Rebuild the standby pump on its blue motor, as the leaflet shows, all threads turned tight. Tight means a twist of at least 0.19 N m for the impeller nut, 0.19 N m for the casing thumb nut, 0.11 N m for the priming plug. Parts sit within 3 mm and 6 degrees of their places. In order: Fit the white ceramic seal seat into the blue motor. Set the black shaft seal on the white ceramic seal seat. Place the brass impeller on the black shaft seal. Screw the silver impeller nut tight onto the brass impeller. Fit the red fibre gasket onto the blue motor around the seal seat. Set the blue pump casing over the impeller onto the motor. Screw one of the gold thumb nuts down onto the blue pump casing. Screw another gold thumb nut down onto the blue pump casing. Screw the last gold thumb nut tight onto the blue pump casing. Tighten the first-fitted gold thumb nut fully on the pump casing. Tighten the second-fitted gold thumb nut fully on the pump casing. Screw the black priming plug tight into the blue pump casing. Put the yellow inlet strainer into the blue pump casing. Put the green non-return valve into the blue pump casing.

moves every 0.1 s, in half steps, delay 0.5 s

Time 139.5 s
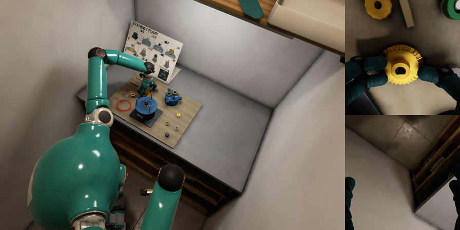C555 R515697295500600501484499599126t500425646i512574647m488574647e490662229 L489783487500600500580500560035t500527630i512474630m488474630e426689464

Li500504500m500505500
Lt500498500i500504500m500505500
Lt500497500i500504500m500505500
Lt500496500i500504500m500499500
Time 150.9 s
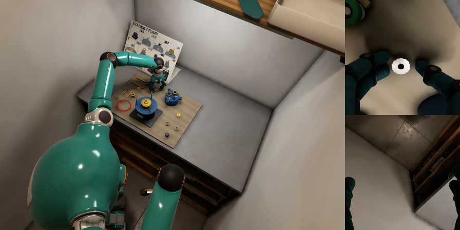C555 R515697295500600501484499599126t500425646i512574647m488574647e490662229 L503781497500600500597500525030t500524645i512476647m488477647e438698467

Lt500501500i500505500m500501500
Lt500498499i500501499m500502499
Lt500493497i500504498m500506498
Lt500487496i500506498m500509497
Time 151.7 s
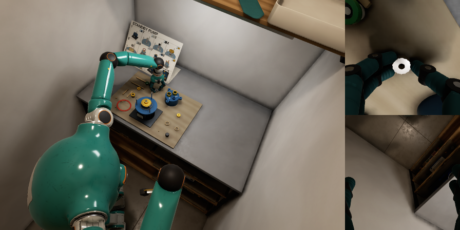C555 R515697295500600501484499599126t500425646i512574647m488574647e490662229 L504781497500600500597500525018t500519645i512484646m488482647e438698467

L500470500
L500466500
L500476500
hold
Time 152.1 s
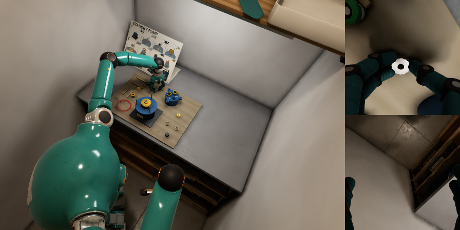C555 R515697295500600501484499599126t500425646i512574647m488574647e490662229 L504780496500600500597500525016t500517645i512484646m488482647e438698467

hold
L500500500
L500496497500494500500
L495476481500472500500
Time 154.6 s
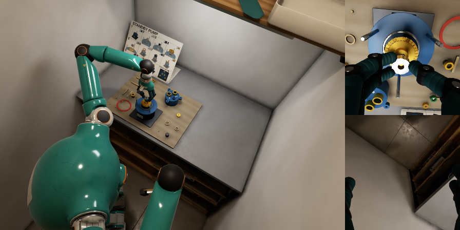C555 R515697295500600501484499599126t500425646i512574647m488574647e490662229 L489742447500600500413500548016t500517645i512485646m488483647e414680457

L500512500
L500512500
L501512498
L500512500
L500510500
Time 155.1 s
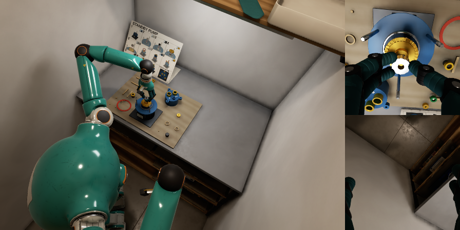C555 R515697295500600501484499599126t500425646i512574647m488574647e490662229 L489743447500600500412500548016t500517645i512485646m488483647e414680457

hold
hold
L502504504500548500500
L502504504500598500500
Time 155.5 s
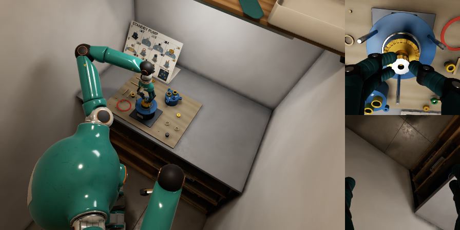C555 R515697295500600501484499599126t500425646i512574647m488574647e490662229 L489745446500600500412500548016t500517645i512485646m488483647e415680457

L503504503500618500500e502518510
L503504503500622500500
L503504503500624500500
L504504501500622500500
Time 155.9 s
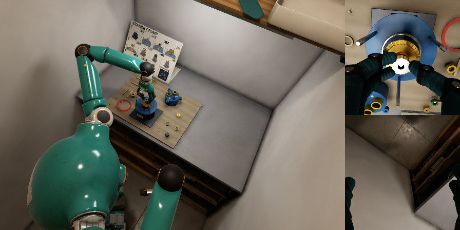C555 R515697295500600501484499599126t500425646i512574647m488574647e490662229 L489746446500600500414500552016t500517645i512485646m488483647e415680457

L504504501500620500500e505514509
L504504501500622500500
L504504498500622500500
L504504498500622500500
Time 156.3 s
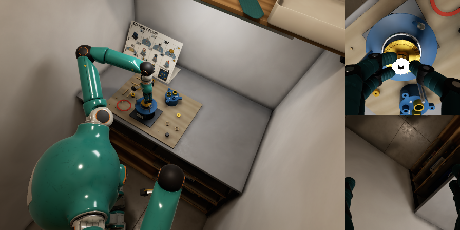C555 R515697295500600501484499599126t500425646i512574647m488574647e490662229 L489746447500600500484500599016t500517645i512485646m488483647e415683458

L503504497500622500500e502512507
L503504497498622499500
L501504498498622499500
L500504497501622498500
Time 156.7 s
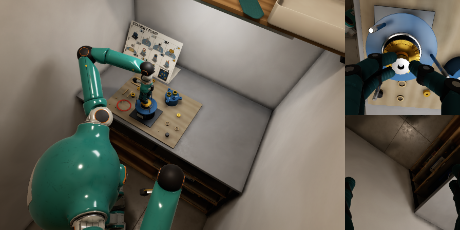C555 R515697295500600501484499599126t500425646i512574647m488574647e490662229 L490746447500600500566500575016t500517645i512485646m488483647e416685460

L500504497501622498500e499510504
L500504497500622500500
L498504499500624500500
L498504499500622500500
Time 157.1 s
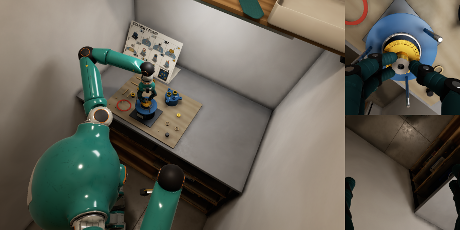C555 R515697295500600501484499599126t500425646i512574647m488574647e490662229 L490746447500600500600500496016t500517645i512485646m488483647e416687460

L498504499500622500500e497510503
L497504500500622500500
L497504500500622500500
L496504502500622500500
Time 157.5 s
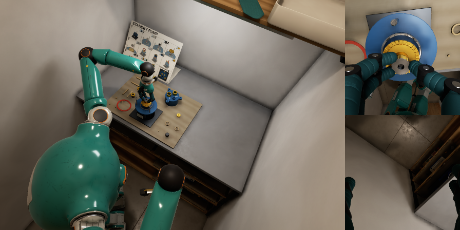C555 R515697295500600501484499599126t500425646i512574647m488574647e490662229 L490746446500600500560500420016t500517645i512485646m488483647e416688461

L497504503500620500500e497508503
L497504503500622500500
L499504504500622500500
L499504504500612500500
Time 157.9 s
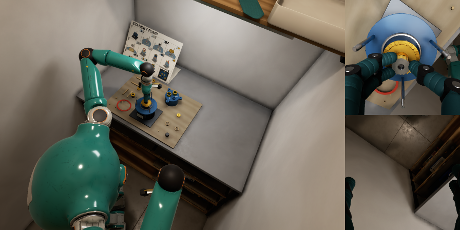C555 R515697295500600501484499599126t500425646i512574647m488574647e490662229 L490746446500600501475501403016t500517645i512485646m488483646e416689461

L500504503500574500500
hold
hold
hold
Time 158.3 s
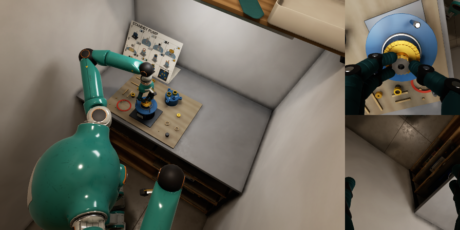C555 R515697295500600501484499599126t500425646i512574647m488574647e490662229 L489746446501600500409501458016t500517645i512485646m488483646e415690462

Lt500494498i500504499m500506499
Lt500499500i500501500m500501500
Lt500501500i500498500m500499500
Lt500502500i500497500m500497500
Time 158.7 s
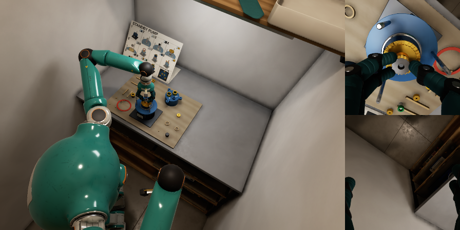C555 R515697295500600501484499599126t500425646i512574647m488574647e490662229 L489746446501600500400501500016t500517645i512485646m488483647e415691462

Lt500503500i500496500m500496500
Lt500505500i500494500m500495500
Lt500505500m500497500
Lt500503500
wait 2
L500502500500474500500e502506501
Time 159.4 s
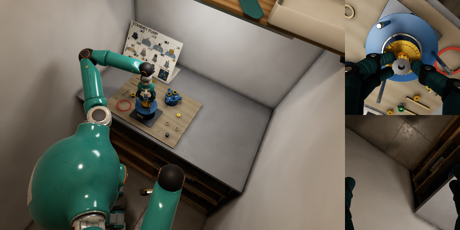C555 R515697295500600501484499599126t500425646i512574647m488574647e490662229 L489746446500600500400500500023t500521646i512481646m488480647e415691462

L500504500500428500500
L500504497499394502500
L500502497499382502500
L501502498500380500500e503498500
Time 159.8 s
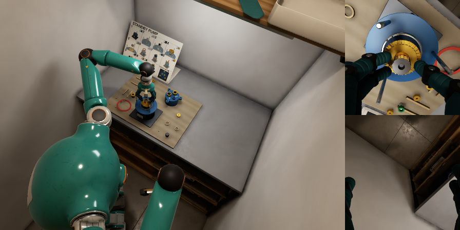C555 R515697295500600501484499599126t500425646i512574647m488574647e490662229 L489746446500600500400500500030t500524646i512477646m488477647e415691462

L503500500500380500500
L503500500500380500500
L503500500500382500500
L501500498500382500500e503498500
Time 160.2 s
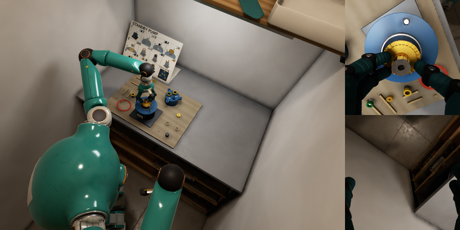C555 R515697295500600501484499599126t500425646i512574647m488574647e490662229 L489747446500600500422500437030t500524646i512477646m488477647e415690461

L502500501499380502500
L502500501499380502500
L502500501500380500500
L502500501500380500500e501496498
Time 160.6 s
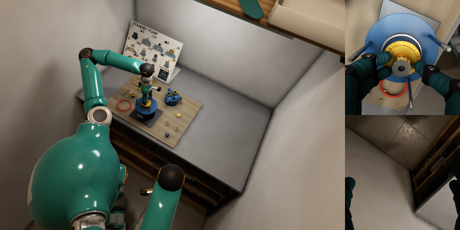C555 R515697295500600501484499599126t500425646i512574647m488574647e490662229 L490747446500600500499500400030t500524646i512477646m488477647e416689461

L502500501500380500500
L500500503500380500500
L500500503499380502500
L500500503499380502500e501498498
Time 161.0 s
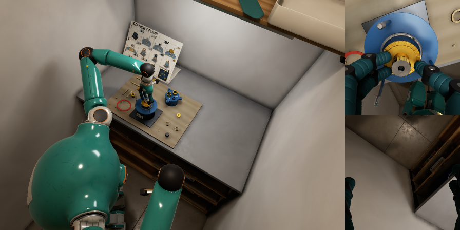C555 R515697295500600501484499599126t500425646i512574647m488574647e490662229 L490747446500600500577500436030t500524646i512477646m488477647e416687461

L499500502502380501500
L499500502502382501500
L499500502500380500500
L499500502500380500500e495494496
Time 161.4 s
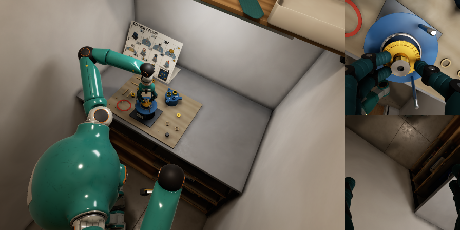C555 R515697295500600501484499599126t500425646i512574647m488574647e490662229 L490747447500600500598500519030t500524646i512477646m488477647e416686460

L497500500500380500500
L498500499500382500500
L498498499500382500500e498490496
L498500499500380500500
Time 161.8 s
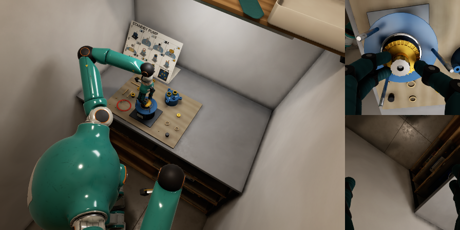C555 R515697295500600501484499599126t500425646i512574647m488574647e490662229 L490747447500600500547500588030t500524646i512477646m488477647e416684459

L498500499500380500500
L498500499499406502500t500494500i500505500m500506500
L500500500498454499500
L500500500t500494500m500506500
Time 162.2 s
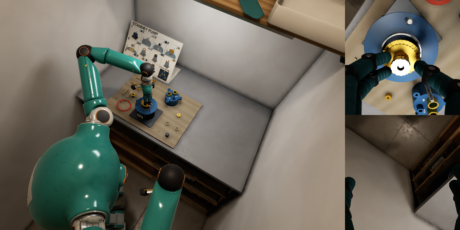C555 R515697295500600501484499599126t500425646i512574647m488574647e490662229 L490747447500600500472500596030t500524646i512477646m488477647e415683458

L500500500500500500500t500494500i500505500m500506500
L500500500t500494500i500505500m500506500
Lt500500499i500505500m500501499
Lt500494498i500503499m500504498
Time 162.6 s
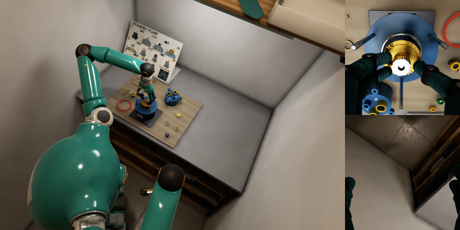C555 R515697295500600501484499599126t500425646i512574647m488574647e490662229 L489747447500600500414500551023t500520646i512480647m488481647e415680457

Lt500489495i500506497m500508496
Lt500485494i500509496m500511496
hold
L500498500500526500500e499510504
L502498501500574500500i500509497
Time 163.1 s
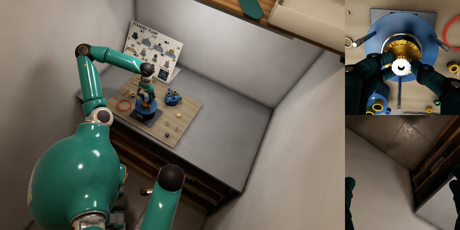C555 R515697295500600501484499599126t500425646i512574647m488574647e490662229 L489747447500600500414500551017t500518646i512483647m488484647e415680457

L502500501500608500500
L502500501500620500500
L502500501500622500500e501514508
L503500500500620500500
L503500500501622498500
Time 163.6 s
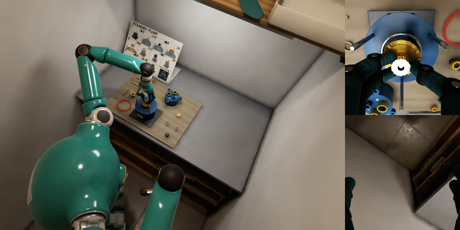C555 R515697295500600501484499599126t500425646i512574647m488574647e490662229 L489747447500600500429500570015t500516645i512484646m488485646e415681457

L501498498501622498500
L501498498500620500500e502514507
L501500498500622500500
L501500498500622500500
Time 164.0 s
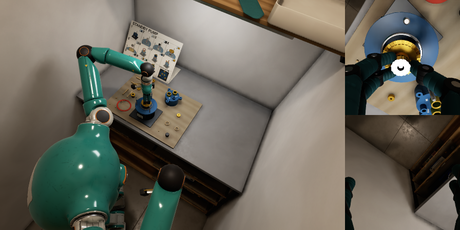C555 R515697295500600501484499599126t500425646i512574647m488574647e490662229 L490747447500600500509500600015t500516645i512484646m488485646e416684459

L500500500500622500500
L500500500500622500500e501510506
L500500500501622498500
L500500500500620497500
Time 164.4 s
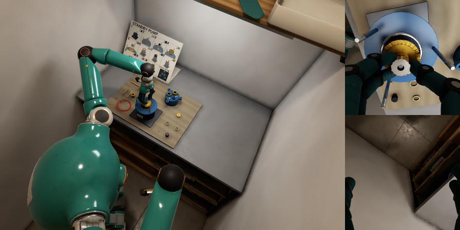C555 R515697295500600501484499599126t500425646i512574647m488574647e490663229 L490747447500600500584500554015t500516645i512484646m488485647e416686460

L500500500498622499500
L500500500500622500500e499510504
L500500500501620498500
L500500500501620498500
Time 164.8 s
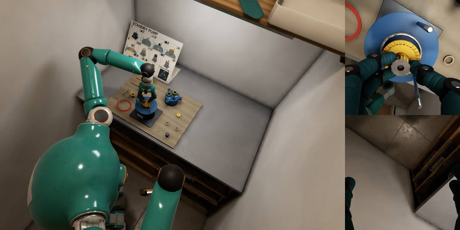C555 R515697295500600501484499599126t500425646i512574647m488574647e490662229 L490747446500600500595500468015t500516645i512484646m488485647e416687461

L499500502500622500500
L499500502500622500500e497508503
L499500502498622499500
L500500503498622499500
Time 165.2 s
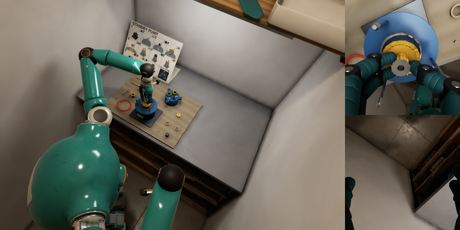C555 R515697295500600501484499599126t500425646i512574647m488574647e490662229 L490748446500600500535500406015t500516645i512484646m488485647e416689461

L502500501500622500500
L502500501501622498500e502510504
L502500501500622500500
L502500501500594500500
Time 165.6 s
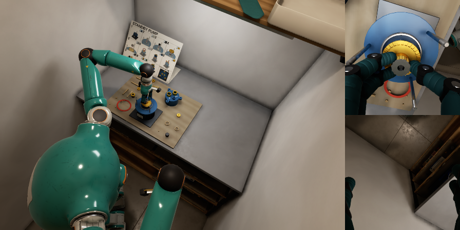C555 R515697295500600501484499599126t500425646i512574647m488574647e490662229 L489748446500600500448500414015t500516645i512484646m488485647e415690461

L500500500500546500500
hold
L501500498500502500500
hold
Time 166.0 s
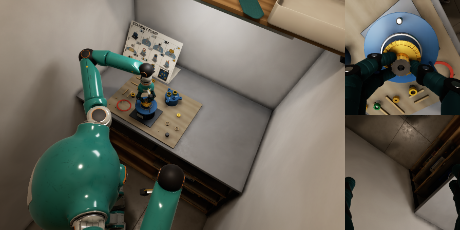C555 R515697295500600501484499599126t500425646i512574647m488574647e490662229 L489748446500600500401500487015t500516645i512484646m488485647e415691462

hold
Lt500493497i500505498m500505498
Lt500501500i500501500m500501500
Lt500501500i500498500m500498500
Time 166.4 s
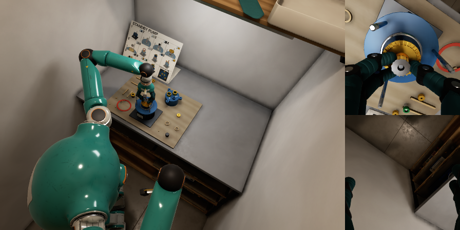C555 R515697295500600501484499599126t500425646i512574647m488574647e490662229 L489748447500600500400500508015t500516645i512484646m488485647e415691462

L500500500t500502500i500497500m500497500
Lt500503500i500496500m500496500
Lt500505500i500494500m500493500
Lt500505500i500496500
Lt500503500m500496500
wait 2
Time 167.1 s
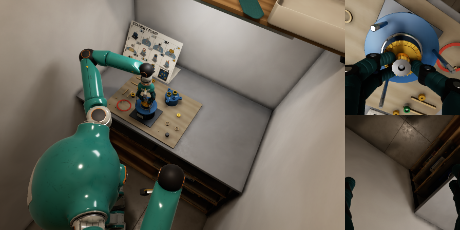C555 R515697295500600501484499599126t500425646i512574647m488574647e490662229 L489748446500600500400500508021t500520646i512481646m488482647e415691462

L500500500500474500500
L501500498500426500500
L500500497500392500500e498498499
L500500497500380500500
L501500498500378500500
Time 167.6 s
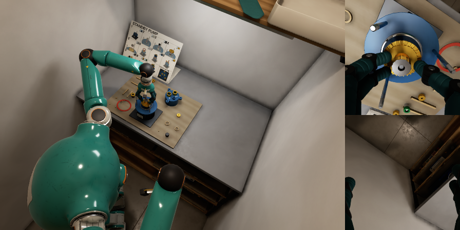C555 R515697295500600501484499599126t500425646i512574647m488574647e490662229 L489748447500600500400500508030t500524646i512477646m488477647e415691462

L503500500499378502500e503496500
L503498500500378500500
L503500500500378500500
L500500500500378500500e498496499
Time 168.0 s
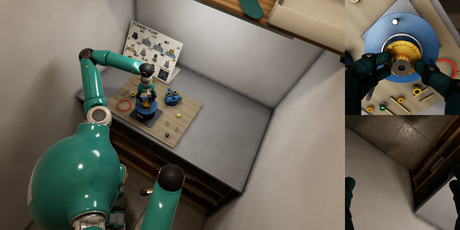C555 R515697295500600501484499599126t500425646i512574647m488574647e490662229 L489748446500600501412500453030t500524646i512477646m488477647e415690462

L502500501500378500500
L503500500500380500500
L502500501500380500500
L502500501500378500500e501496498
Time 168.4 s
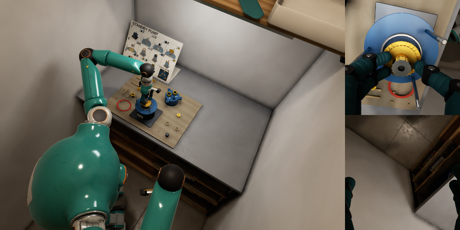C555 R515697295500600501484499599126t500425646i512574647m488574647e490662229 L490747446500600500482500402030t500524646i512477646m488477647e416689461

L502500501500378500500
L500500503500378500500
L500500503499378502500e500494497
L499500502499380502500
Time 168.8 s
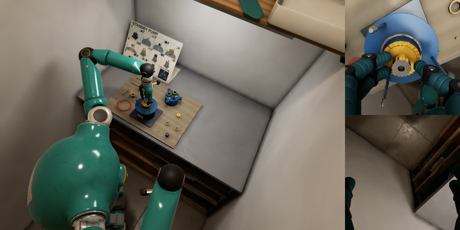C555 R515697295500600501484499599126t500425646i512574647m488574647e490662229 L490748446500600500566500425030t500524646i512477646m488477647e416687461

L499500502500380500500
L499498502500378500500e497494497
L499500502500378500500
L499500502500378500500
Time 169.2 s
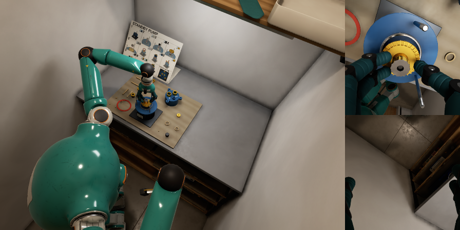C555 R515697295500600501484499599126t500425646i512574647m488574647e490662229 L490748447500600500600500505030t500524646i512477646m488477647e416686460

L497500500499380502500e499492494
L498500499499380502500
L498500499500380500500
L497500500502378501500e498490493
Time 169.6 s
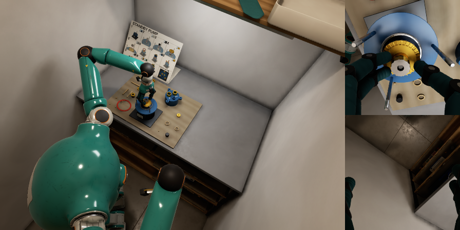C555 R515697295500600501484499599126t500425646i512574647m488574647e490662229 L490747447500600500558500581030t500524646i512477646m488477647e415685459

L498500499500378500500
L500500500500406500500t500494500i500505500m500505500
L500498500500454500500
L500500500500488500500t500494500m500505500
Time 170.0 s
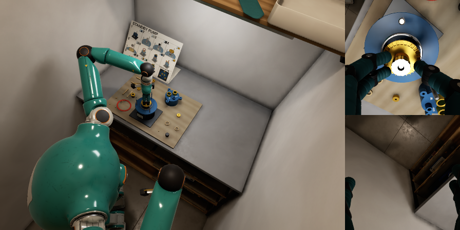C555 R515697295500600501484499599126t500425646i512574647m488574647e490662229 L490748447500600500474500596030t500524646i512477646m488477647e415682458

Lt500494500i500505500m500506500
Lt500499500i500505500m500505500
Li500499500m500506500
Lt500495498i500503499m500502499
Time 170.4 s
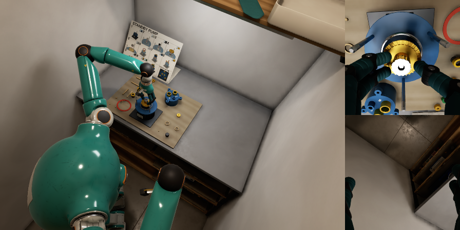C555 R515697295500600501484499599126t500425646i512574647m488574647e490662229 L489748447500600500417500555028t500523646i512478646m488477647e415680457

Lt500489496i500506498m500505498
Lt500485495i500509497m500507497
Lt500489496i500507497m500507497
L500500500500526500500i500508497
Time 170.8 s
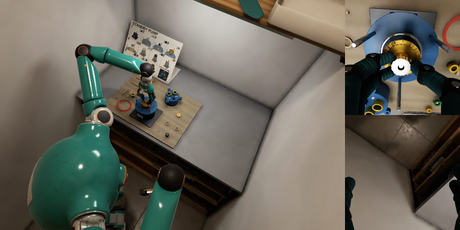C555 R515697295500600501484499599126t500425646i512574647m488574647e490662229 L489747447500600500414500551019t500519646i512482647m488484647e415680457

L500500500500574500500e501514508
L502500501500608500500
L502500501500620500500
L503500500500622500500t500488495i500510497m500508497
L503500500500622500500t500487495m500509497e504514508
L503500500500622500500i500511497
